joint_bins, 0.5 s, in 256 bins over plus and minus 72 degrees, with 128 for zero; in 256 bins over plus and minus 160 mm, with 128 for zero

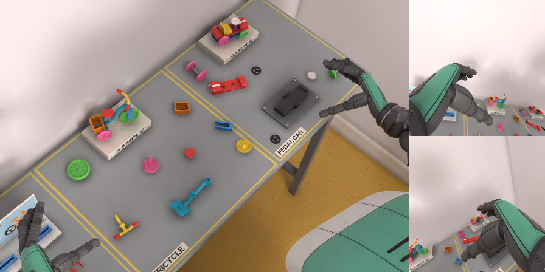R joints 1 15 25 137 -134 57 -137, 490 -264 256, 62 65 -44, 79 -52 32, 96, tips 15 -12 123, 21 106 124, 4 106 125, -13 107 122, -28 104 102. L joints -15 26 53 139 77 -55 43, 411 364 298, 63 -68 -38, -78 -56 -28, 96, tips 15 12 123, 21 -106 124, 4 -106 125, -13 -107 122, -28 -104 102. Torso joints 241. Base. Camera -17 371 1277, 43 -28 -86, -45 -89 6

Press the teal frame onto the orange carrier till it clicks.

128 128 127 130 126 129 129 255 128 128 128 128 128 128 128 128 128 128 128 128 128 128 128 128 127 130 127 131 128 126 255 128 128 128 128 128 128 128 128 128 128 128 128 128 128 128 128 185 50 147
